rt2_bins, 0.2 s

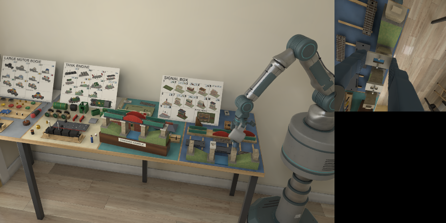R -14 532 141, -6 2 -100, -93 35 6, 57. Base. Camera -1169 1213 1102, 83 -21 -52, -21 -98 5

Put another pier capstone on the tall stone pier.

0 124 130 124 128 128 126 122 128 128 128
